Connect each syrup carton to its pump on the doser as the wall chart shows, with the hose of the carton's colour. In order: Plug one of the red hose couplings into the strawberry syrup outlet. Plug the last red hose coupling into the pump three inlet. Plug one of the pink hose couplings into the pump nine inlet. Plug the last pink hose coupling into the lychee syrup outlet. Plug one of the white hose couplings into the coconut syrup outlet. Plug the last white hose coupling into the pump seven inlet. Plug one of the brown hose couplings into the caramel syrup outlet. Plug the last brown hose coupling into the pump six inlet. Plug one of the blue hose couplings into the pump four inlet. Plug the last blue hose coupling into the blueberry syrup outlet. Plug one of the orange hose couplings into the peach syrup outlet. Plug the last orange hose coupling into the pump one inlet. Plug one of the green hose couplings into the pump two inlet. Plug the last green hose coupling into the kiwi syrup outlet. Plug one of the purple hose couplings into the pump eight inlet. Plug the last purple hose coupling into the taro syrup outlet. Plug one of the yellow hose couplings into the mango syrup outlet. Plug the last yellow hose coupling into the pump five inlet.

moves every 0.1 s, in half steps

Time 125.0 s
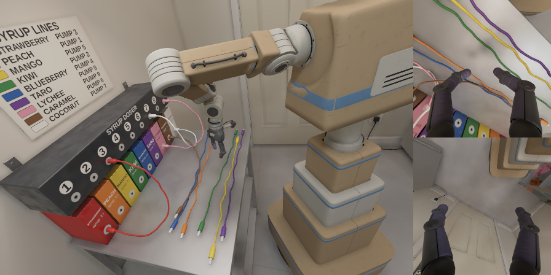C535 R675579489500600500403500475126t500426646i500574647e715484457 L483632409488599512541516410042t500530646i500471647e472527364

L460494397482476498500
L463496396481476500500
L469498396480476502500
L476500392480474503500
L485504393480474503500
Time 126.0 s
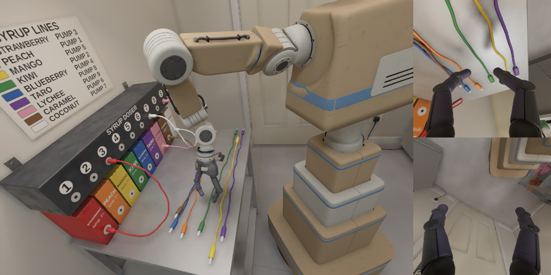C535 R675579489500600500403500475126t500426646i500574647e715484457 L471637355482593469578494437042t500530646i500471647e475519359

L430516477476484526500
L415512500479488522500
L412508514484490520500
L424504518488494515500
L443502516492496510500
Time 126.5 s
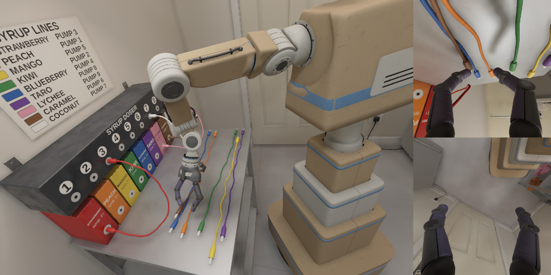C535 R675579489500600500403500475126t500426646i500574647e715484457 L450640354471582451585499447042t500530646i500471647e470532367

L461502514
L476500508499500504500
L488498504
L497498501
L500498500
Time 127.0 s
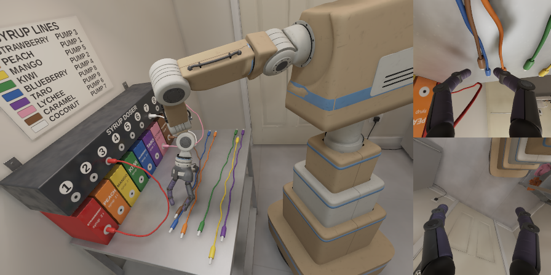C535 R675579489500600500403500475126t500426646i500574647e715484457 L443641355469581449585500448042t500530646i500471647e469535369

hold
hold
hold
L502504501494500492500t500490500i500510500
L500512500489500483500t500492498i500512497
L501514498488500481500t500497500i500504500
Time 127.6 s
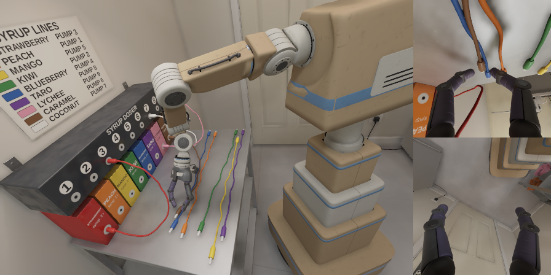C535 R675579489500600500403500475126t500426646i500574647e715484457 L443643355475580445585491448026t500522645i500480645e469538371

L501510498489500483500t500498500i500502500
L501508498490500486500t500486496i500518494
L500506500493500489500t500497501i500502501
L494502506t500492498i500513496
L484498509t500505502i500492503
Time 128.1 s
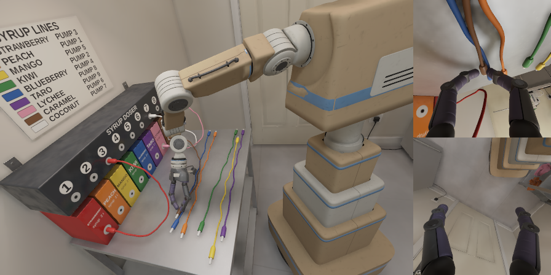C535 R675579489500600500403500475126t500426646i500574647e715484457 L442645356483579441583479449009t500515644i500489644e468544375

L478496514
L478498515t500505502
L487500508504500508500t500503501
L498500499509500516500
L506500496512500519500
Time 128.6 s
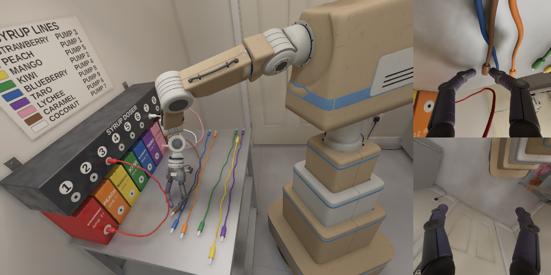C535 R675579489500600500403500475126t500426646i500574647e715484457 L438646358478580444585487448023t500521646i500481646e468544376

L505502498511500517500
L503500499507500511500t500499500
hold
hold
hold
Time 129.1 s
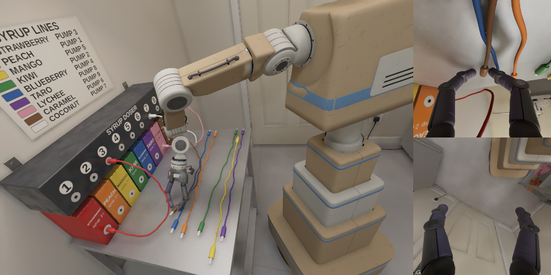C535 R675579489500600500403500475126t500426646i500574647e715484457 L438646359473580447585495448022t500520646i500481646e469542374

L503498497t500498500
L503500497504500506500t500495500i500504500
L503502497506500508500t500495500
L503502497504502506500t500494500
Lt500495500i500504501
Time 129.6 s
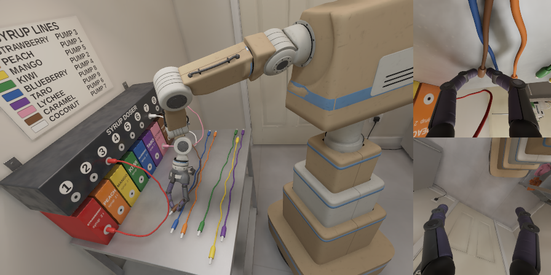C535 R676579489500600500403500475126t500426646i500574647e715484457 L438647358469580449585500447014t500515646i500484646e469541373

Lt500495500i500504500
Lt500496498i500506498
Lt500491495i500514493
Lt500485492i500522489
Lt500484492i500522489
